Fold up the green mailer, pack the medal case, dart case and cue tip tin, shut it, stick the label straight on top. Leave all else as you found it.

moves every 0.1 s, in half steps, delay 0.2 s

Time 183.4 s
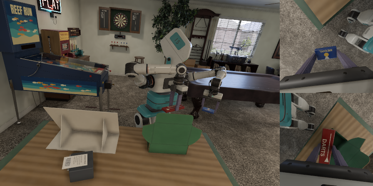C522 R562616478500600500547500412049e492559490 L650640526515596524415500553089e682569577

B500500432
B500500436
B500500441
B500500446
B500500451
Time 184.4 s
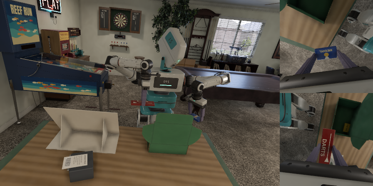C522 R514616488500600500505500400049e454559530 L614640495523596515446500584089e662569526

R502498498 L502498500 B500500489
B500500495
hold
hold
L486502486501524506500
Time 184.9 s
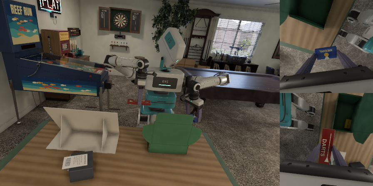C522 R509616490500600500500500400049e450559537 L609639492524596514450500587089e658569520

L474506470501548510500
L468506466501556510500
L468506466501556510500
L468506466499556510500
L468508467499558510500
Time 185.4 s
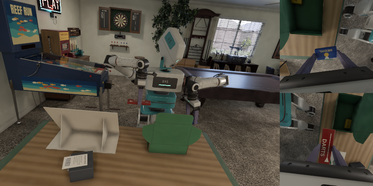C522 R509616490500600500500500400049e451559537 L604640486521598507482497598089e656571518

L468506466497558508500
L468506466497556506500e485504492
L468504466497556506500e485502492
L468504467496558503500
L468506467496558501500
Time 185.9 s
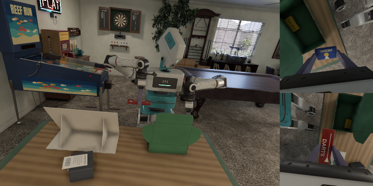C522 R509616490500600500500500400049e451559537 L595642477515599496536498593089e652574515

L470506468496556501500
L468504466494556501500
L468506466492558499500
L468506466492558497500
L468504466492556497500
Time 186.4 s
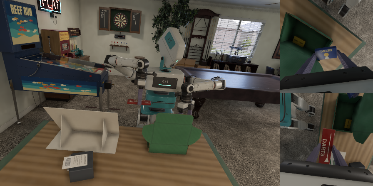C522 R509616490500600500500500400049e450559537 L586644468508599485579503561089e648577512

L468506466491556495500
L465510463489554494500
L454524451491546495500
L445538444495536495500
L463528463496520497500
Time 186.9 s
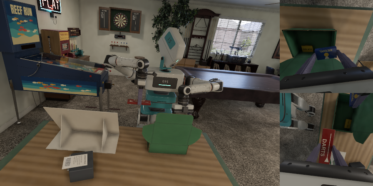C522 R509616490500600500500500400049e450559537 L577646457502597474599502512089e643580509

L487508488496506499500
L500498500
hold
L500506500
L500534500
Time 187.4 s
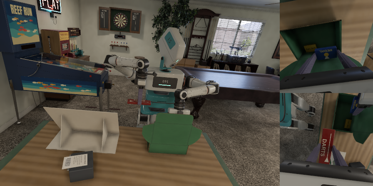C522 R509616490500600500500500400049e451559537 L570651451500596472600500499089e636583507

L500566500500498500500
L500576502
L500568500e497528496
L500556500e498522498
L500548502e496520497
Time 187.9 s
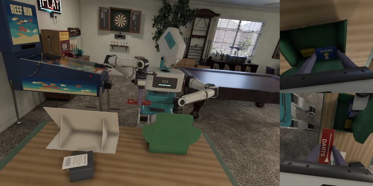C522 R509616490500600500500500400049e450559537 L570665451501596472600500500089e636589506

L500540500
L500530500
L500516500
hold
hold
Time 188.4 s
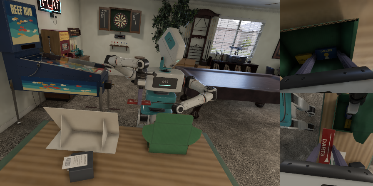C522 R509616490500600500500500400049e451559537 L570676451500596472600500501089e635594505

hold
L500504500500500500510
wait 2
L500500500
L500484500
L500458500
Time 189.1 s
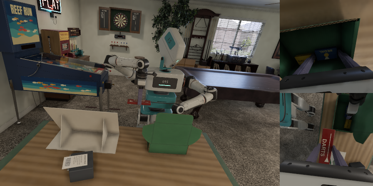C522 R509616490500600500500500400049e451559537 L570676451500596472600500500099e635595505

L502432500
L502414500
L510404501500498500500
L526398503502494502500
L545406510503484508500
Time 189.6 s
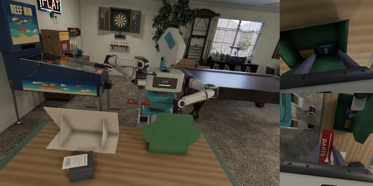C522 R509616490500600500500500400049e451559537 L570660451500596472600500500099e637586506

L562424518502470516500
L565446525503460523500
L555466527506454527500
L545476524508452527500
L541480524508452527500
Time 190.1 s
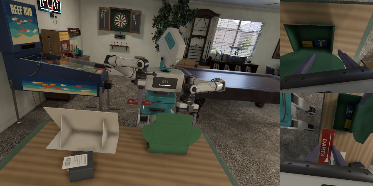C522 R509616490500600500500500400049e451559537 L583640455494596473597512521099e651579512

L540482521508452527500
L538482519510452528500e554502537
L534484517512452528500
L530484514514454528500
R519514490 L529486512516454528500
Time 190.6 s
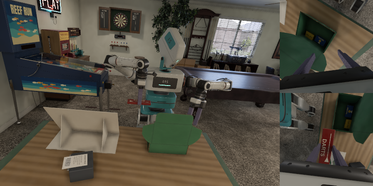C522 R509616490500600500500500400049e450559537 L595634461481595474571532563099e668581522

R556540475 L529486510516456528500
R579560464 L527488506516456528500
R588566461 L528488504518456529500
R588564461e574508443 L524486501521456527500
R586564461 L522486499523458527500
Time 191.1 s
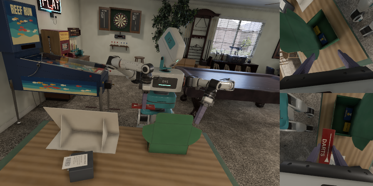C522 R519624486500600501500501400049e458559529 L603630464466591476527534590099e679584531

R586564459 L523488497522458529500
R586564459 L525488493524458529500
R586564457 L523486491527460528500
R581566450 L522486487527460528500
R562552460 L516490488519470521500e508500513
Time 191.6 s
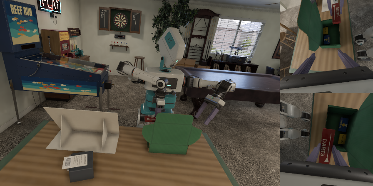C522 R543642475500600501500501400049e480565514 L609626463451585478481514597099e685587538

R529524480 L509496495509486509500
R505502495
L498498502500500500500
hold
hold
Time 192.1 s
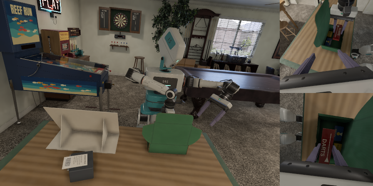C522 R555652467500600500500500400049e493572508 L613624461444580479459495591099e686588540

R500534500
R502568500500498500500e507524491 L500500500
R502578500
R502568500
R500558500
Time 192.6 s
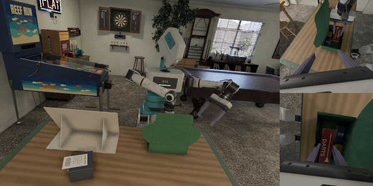C522 R556659467500600500501500400049e494575507 L613624461444580479459495591099e686588540

R498548498
R500538500
R500530500
R500516500
hold
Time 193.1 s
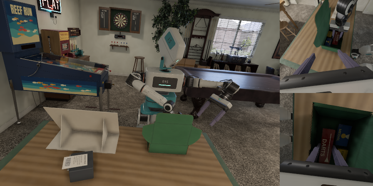C522 R556675467500600500501500400049e495583505 L613624461444580479459495591099e686588540

hold
R500500500
R500502500500500500510 L498500500502498502460
L495496495515484510460
L491492489528470520460
